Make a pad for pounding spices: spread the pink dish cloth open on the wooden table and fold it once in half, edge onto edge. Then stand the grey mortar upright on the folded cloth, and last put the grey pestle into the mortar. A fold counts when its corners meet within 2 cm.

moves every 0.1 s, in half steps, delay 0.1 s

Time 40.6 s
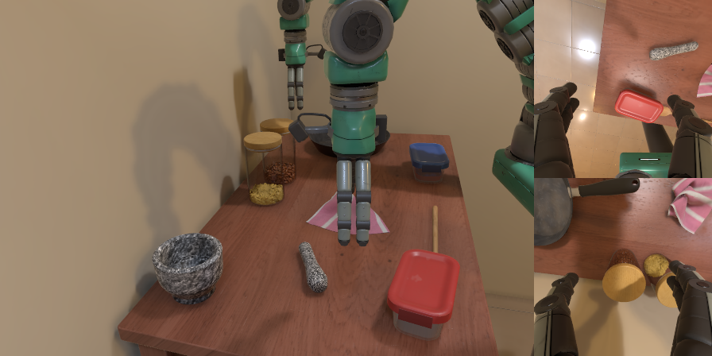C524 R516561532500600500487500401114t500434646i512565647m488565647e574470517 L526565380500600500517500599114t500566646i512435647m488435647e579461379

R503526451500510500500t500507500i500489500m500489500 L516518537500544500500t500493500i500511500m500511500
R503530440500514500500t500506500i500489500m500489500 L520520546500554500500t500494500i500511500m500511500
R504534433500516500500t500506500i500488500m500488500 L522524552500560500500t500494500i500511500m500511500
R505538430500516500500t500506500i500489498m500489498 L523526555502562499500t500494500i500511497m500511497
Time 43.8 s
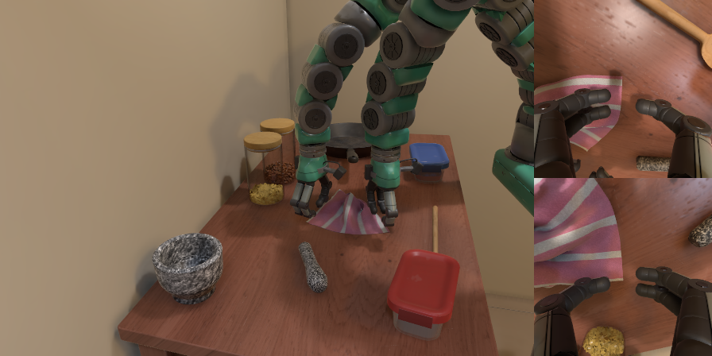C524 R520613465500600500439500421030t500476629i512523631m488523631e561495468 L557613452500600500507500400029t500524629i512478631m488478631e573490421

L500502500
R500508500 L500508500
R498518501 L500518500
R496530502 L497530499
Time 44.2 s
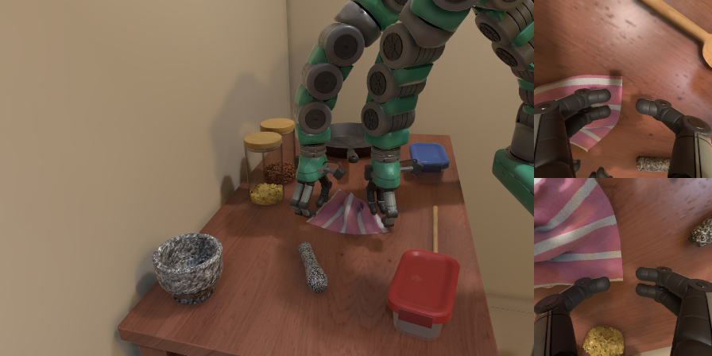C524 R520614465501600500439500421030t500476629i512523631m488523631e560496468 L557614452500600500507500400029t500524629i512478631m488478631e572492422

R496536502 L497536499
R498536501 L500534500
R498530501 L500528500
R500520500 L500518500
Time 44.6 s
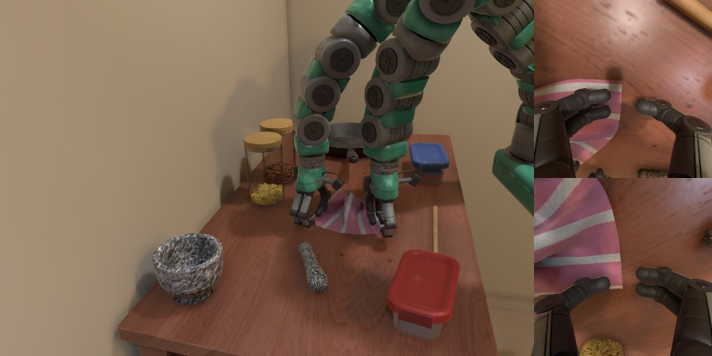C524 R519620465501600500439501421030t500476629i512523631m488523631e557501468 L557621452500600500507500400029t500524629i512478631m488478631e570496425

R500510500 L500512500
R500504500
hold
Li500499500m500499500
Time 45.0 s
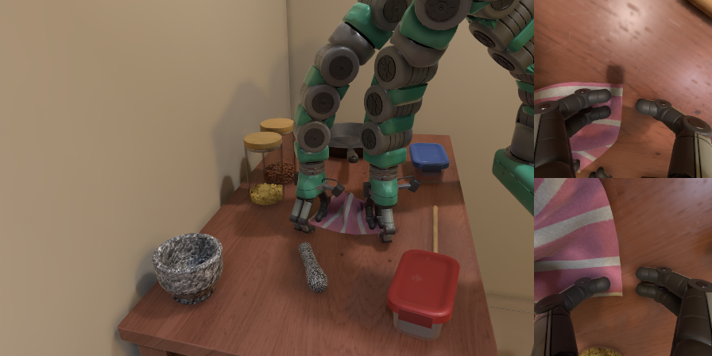C524 R519623465501600500439500421030t500476629i512523631m488523630e556503468 L556623452500600500507500400029t500524629i512478630m488478630e569498426

hold
hold
R500502500 L500504500
R500504500 Li500499501
R500506500t500500501 L500504500m500499501
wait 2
Rt500504501i500496501m500496501 Lt500495500i500504501m500504501
hold
Ri500495500m500495500 Li500504501m500504501
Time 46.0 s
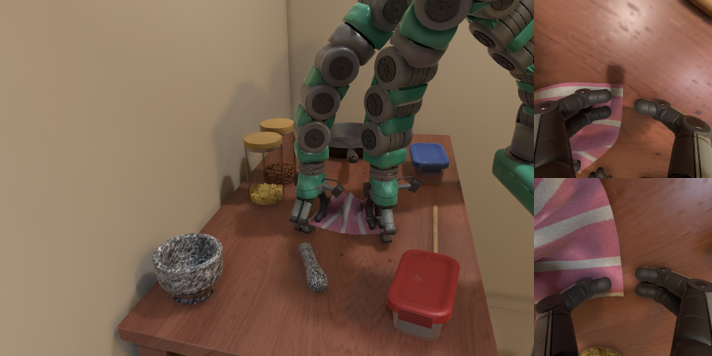C524 R519624465500600500439500421024t500479629i512520630m488520630e556503468 L556623453500600500507500400023t500520629i512480630m488480630e569498426

Rt500502500i500495500m500495500 Lt500497500i500504500m500504500
Rt500502500i500495500m500495500 Li500504501m500504501
Rt500502501i500496501m500496501 Lt500498500i500504501m500504501
Rt500503501i500496501m500496501 Lt500497500i500504501m500504501
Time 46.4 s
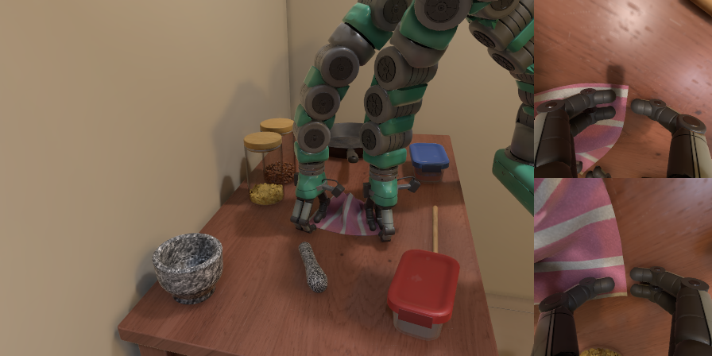C524 R519624465500600500439500421017t500482629i512516630m488516630e556503468 L556624452500600500507500400016t500518629i512484630m488484630e569498426

Rt500503501i500496501m500496501 Lt500496500i500504500m500504500
Rt500503500i500495500m500495500 Lt500496500i500504500m500504500
Rt500503500i500495500m500495500 Lt500496500i500504501m500504501
Rt500503500i500495500m500495500 L502504499t500496500i500504501m500504501
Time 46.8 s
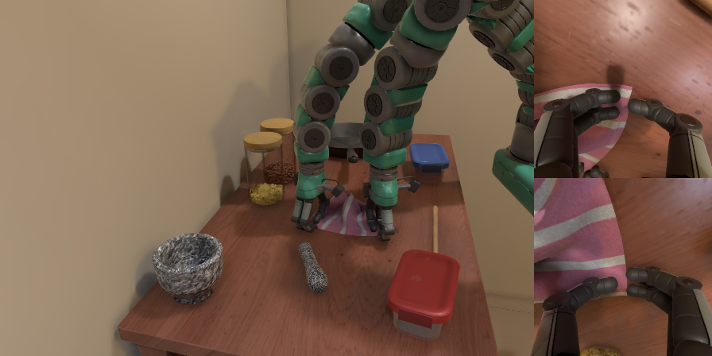C524 R519624465500600500439500421008t500485629i512511630m488511630e556503468 L556624452500600500507500400007t500514629i512489630m488489630e569498426

Rt500503501i500495501m500496501 L502506499t500496500i500504501m500504501
Rt500504501i500496501m500496501 Lt500496500i500504501m500504501
Rt500504501i500495501m500495501 Lt500496500i500504501m500504501
Rt500504501i500495500m500495500 Lt500496500i500504501m500504501
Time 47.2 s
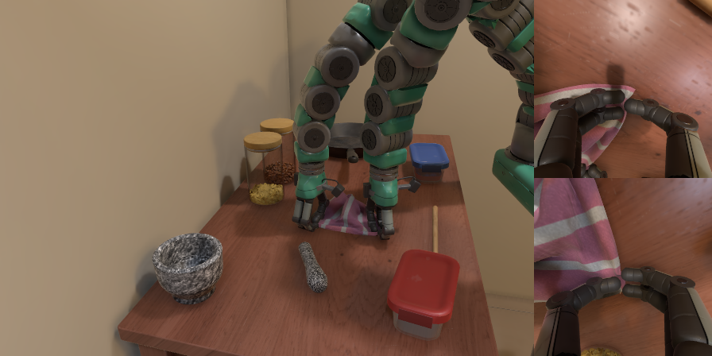C524 R519624465500600500439500421000t500490629i512506631m488506631e556503468 L556624452500600500507500400000t500510629i512495629m488494630e569498426

Rt500504501i500495500m500495500 Lt500496500i500504501m500504500
Rt500504500 Lt500500499i500501501m500500501
Rt500501499i500498499m500498499 Lt500497498i500501499m500502499
Rt500504497i500496497m500496497 L500506500t500494497i500503498m500504498
Rt500506496i500494496m500494496 Lt500493496i500504498m500505497
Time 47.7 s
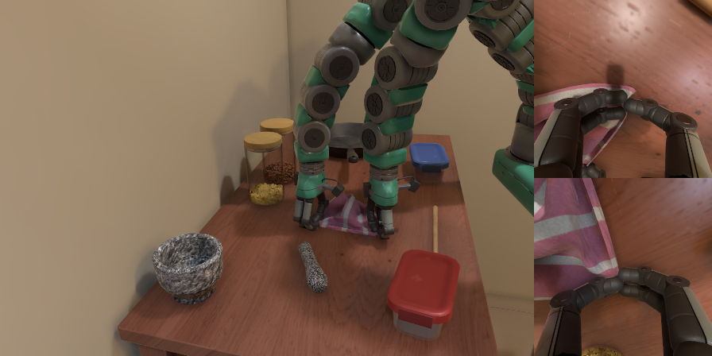C524 R519623465500600500439500421000t500492629i512502631m488502631e556503468 L556624453500600500507500400000t500509629i512497630m488496630e569498426

Lt500493496
hold
L501506497
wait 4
R500506500
hold
hold
R500500500 L500500500
R501492502 L500492500500502500500
R502478506 L503478503
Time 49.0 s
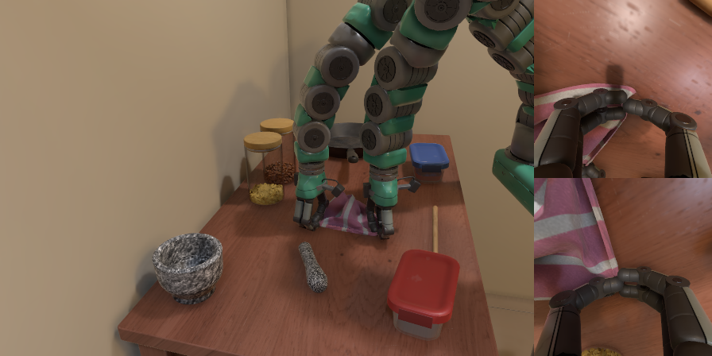C524 R519623465500600500439500421000t500492629i512502630m488502630e557502468 L556623452500600500507500400000t500508629i512497630m488496630e570497426

R505464511 L504464509500504500500
R509454522500498500500 L507454521500508500500
R514450533 L511448530500512500500
R518446547500498500500 L515446539500518500500
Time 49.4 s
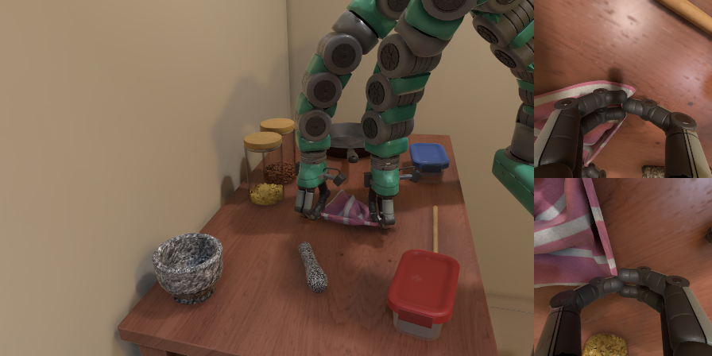C524 R521615469500600500439500420000t500492629i512502630m488501630e561495472 L558615455500600500502500400000t500508629i512497630m488496630e573491425

R522446556500498500500 L515446546500520500500
R526448561500498500500 L517448551500522500500
R527450558 L521450550500522500500
R526448561502498499500 L519450550500522500500
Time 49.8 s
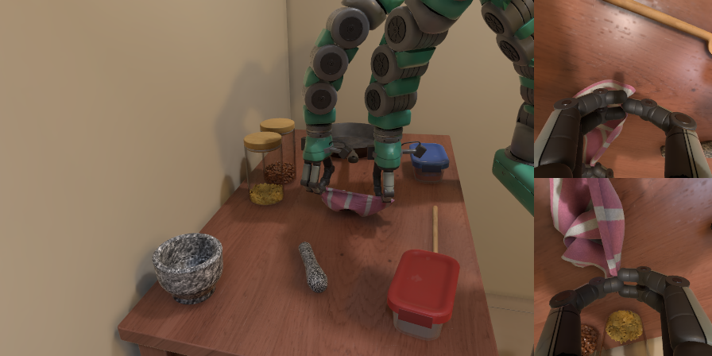C524 R525605479499600500440499420000t500492629i512502630m488501630e567487480 L561605464500600500488500401000t500508629i512497630m488496630e578486427

R526450561501496497500 L519448549500522500500
R524450562 L517448551500522500500
R522448558500498500500 L519450550499522498500
R523448560500498500500 L519450550500522500500
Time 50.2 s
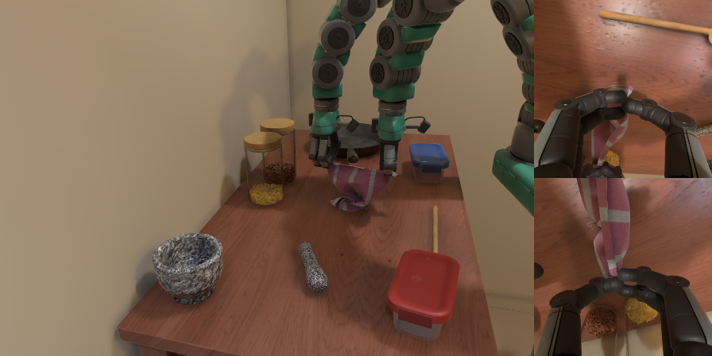C524 R532592494500600500442500419000t500492629i512502630m488501630e577475493 L566592476500600500470500405000t500508629i512497630m488496630e584480433

R523450560 L519450550500522500500
R526448561501498497500 L520450548500524500500
R525450559 L517452549500522500500
R519456550502498499500 L516458543500518500500
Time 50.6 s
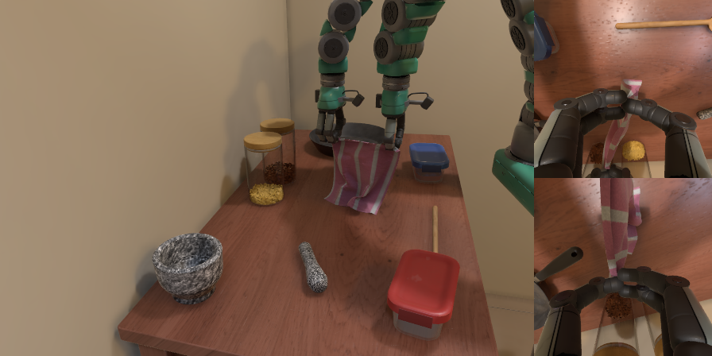C524 R537582505500600499443499418000t500492629i512502630m488501630e584470500 L570582486500600500456500410000t500508629i512497630m488496630e589476437

R516464543 L515466535500516500500
R513476529500498500500 L508474523500510500500
R508484518 L504484516500506500500
R503492507 L504494509
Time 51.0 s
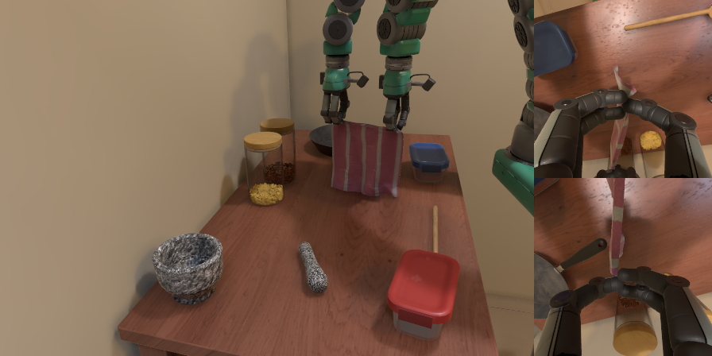C524 R541574514500600500444499417000t500492629i512502630m488501630e590465507 L572574493500600500446500416000t500508629i512497630m488496630e592474441

hold
hold
R498500501
hold
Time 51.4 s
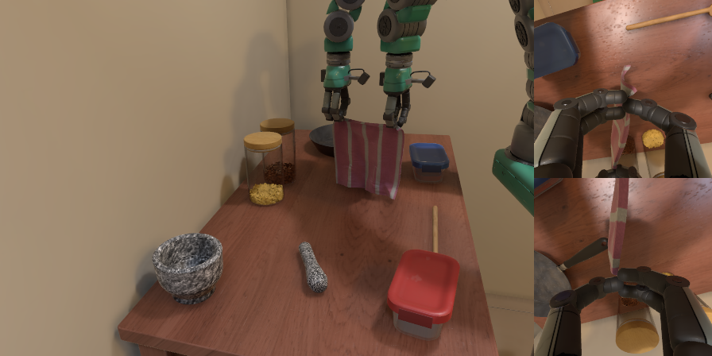C524 R541574515500600500444500417000t500492629i512502630m488501630e591465508 L573573494500600500445500417000t500508629i512497630m488496630e593473442

hold
hold
hold
hold
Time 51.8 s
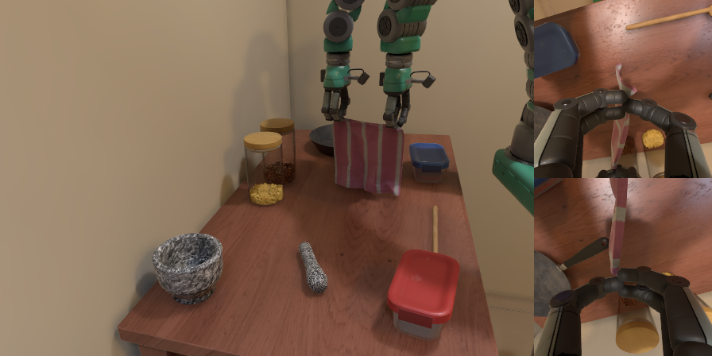C524 R541574515500600500444500417000t500492629i512502630m488501630e590465508 L573574494500600500445500417000t500508629i512497630m488496630e593473442

hold
hold
hold
hold
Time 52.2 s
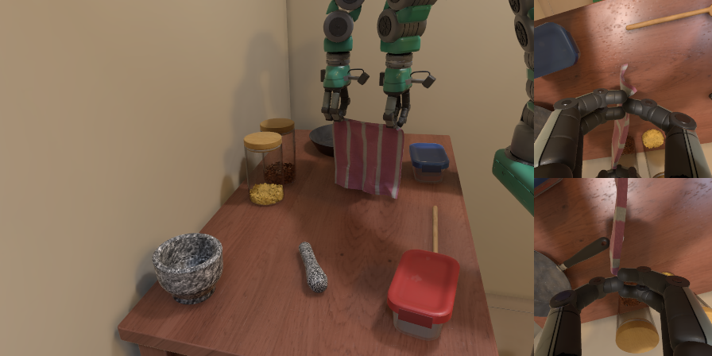C524 R541574515500600500444500417000t500492629i512502630m488501630e590465508 L573574494500600500445500417000t500508629i512497630m488496630e593473442

hold
hold
hold
hold
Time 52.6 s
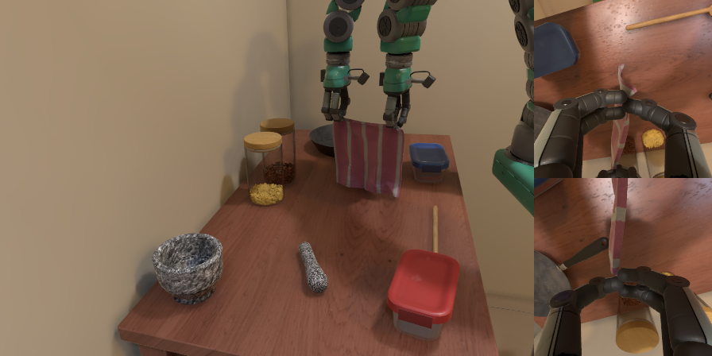C524 R541574515500600500444500417000t500492629i512502630m488501630e590465508 L573574494500600500445500417000t500508629i512497630m488496630e593473442

hold
hold
hold
hold
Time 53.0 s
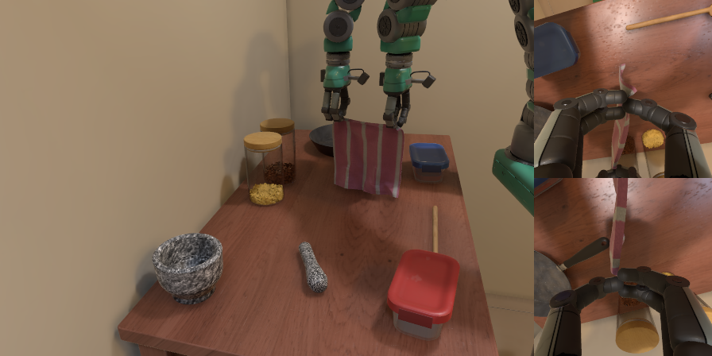C524 R541574515500600500444500417000t500492629i512502630m488501630e590465508 L573574494500600500445500417000t500508629i512497630m488496630e593473442

hold
hold
hold
hold
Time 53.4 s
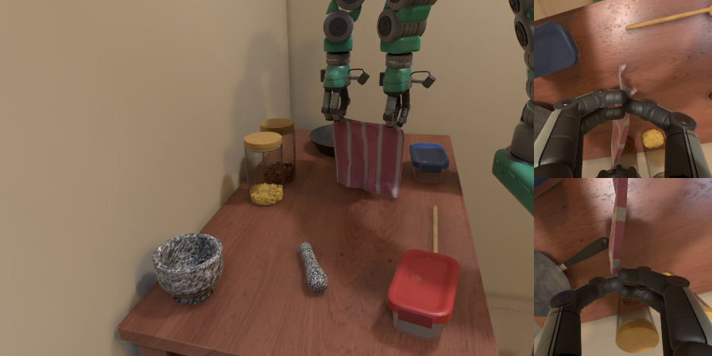C524 R541574515500600500444500417000t500492629i512502630m488501630e590465508 L573574494500600500445500417000t500508629i512497630m488496630e593473442

hold
hold
hold
hold
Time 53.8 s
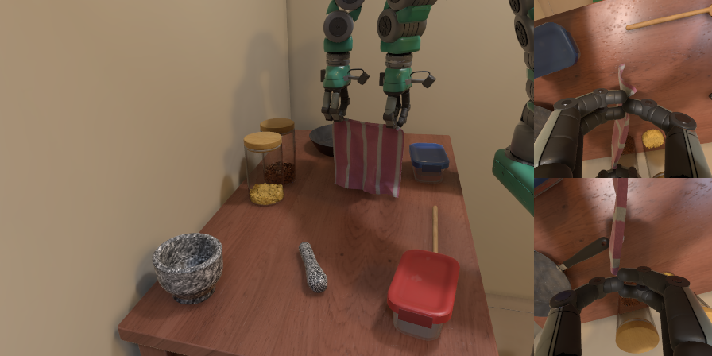C524 R541574515500600500444500417000t500492629i512502630m488501630e590465508 L573574494500600500445500417000t500508629i512497630m488496630e593473442

hold
hold
hold
hold
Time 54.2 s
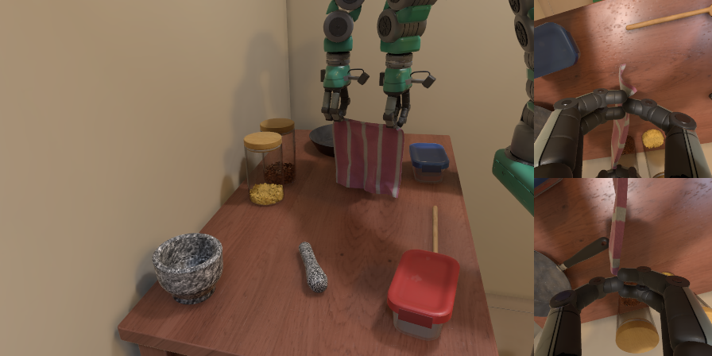C524 R541574515500600500444500417000t500492629i512502630m488501630e590465508 L573574494500600500445500417000t500508629i512497630m488496630e593473442

hold
hold
hold
R493502488 L493502488
R482506473 L482506473
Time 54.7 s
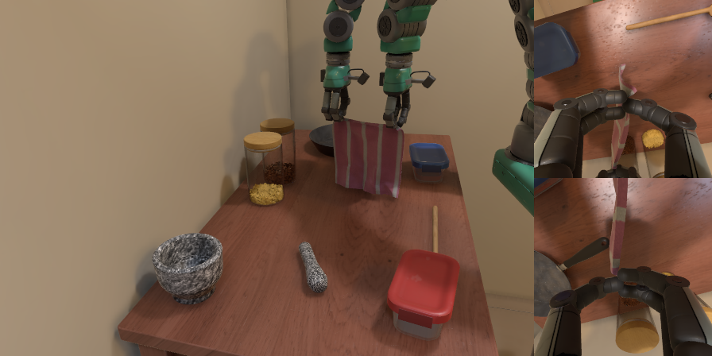C524 R541574515500600500444500417000t500492629i512502630m488501630e590465507 L573574494500600500445500417000t500508629i512497630m488496630e593473441

R469514452 L469516452
R459526435 L457526436e463516444
R453540426 L451534425
R453550424 L450544423
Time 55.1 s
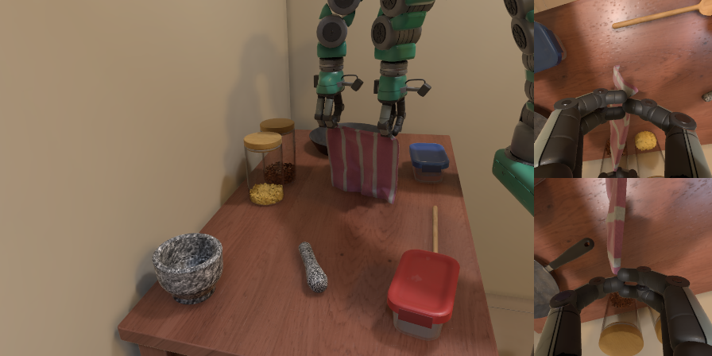C524 R534576506500600500444500417000t500492629i512502630m488501630e584467501 L567577485500600500445500417000t500508629i512497630m488496630e588475434

R455554430500500500500 L454552428
R459558435 L457558436
R462562440 L460560441
R464564446 L464564446
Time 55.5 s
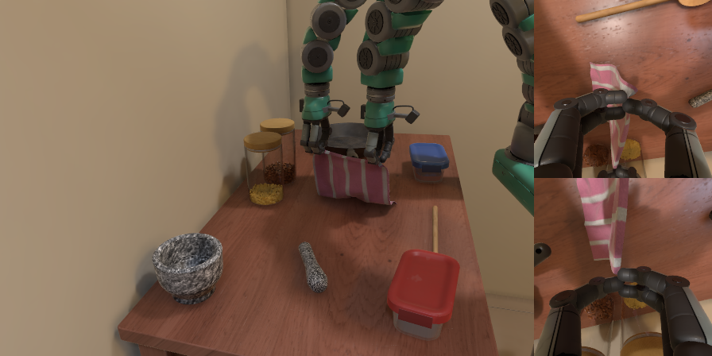C524 R524588491501600500444501417000t500492629i512502630m488501630e572477489 L556588469500600500445501417000t500508629i512497630m488496630e579481423

R467566449 L467564449
R471564452 L469562448
R472558453 L470556454
R474554459 L470552461
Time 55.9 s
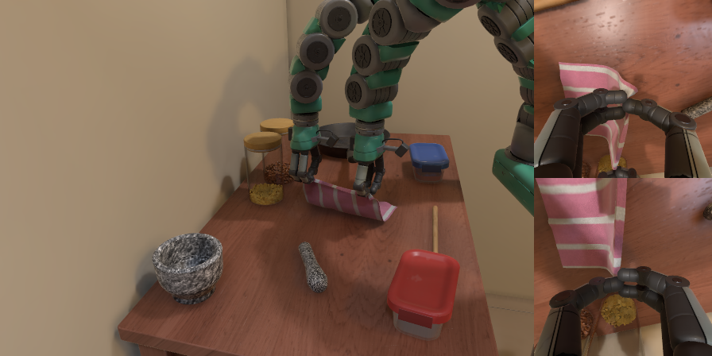C524 R516604478501600500444501417000t500492629i512502630m488501630e560491479 L548604457500600500445500417000t500508629i512497630m488496630e569491416

R475548461 L475550461
R475546463 L477548462
R479546466 L478544464e477534477
R480542467 L480540467
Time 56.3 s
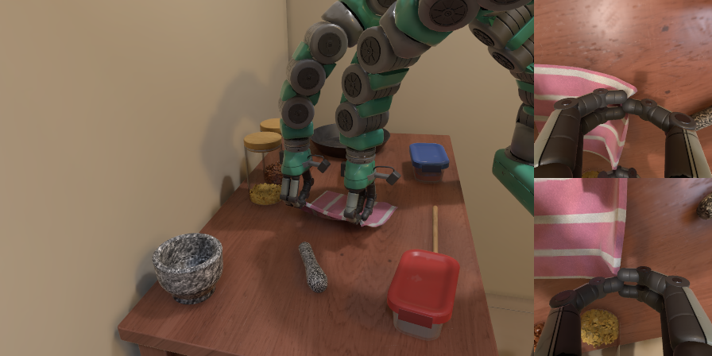C524 R510614470501600500444501417000t500492629i512502630m488501630e553500473 L542615448500600500445500417000t500508629i512497630m488496630e563499411

R481534471 L481534471
R484528477 L485528476
R488518483 L490518482
R493510490 L493512490
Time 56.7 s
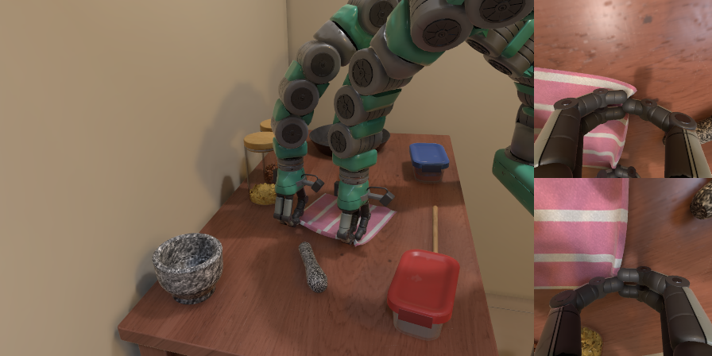C524 R507621464500600500444500417000t500492629i512502630m488501630e550506469 L538621442500600500445500417000t500508629i512497630m488496630e560503408

hold
R500502500
R500500500 L500500500
hold
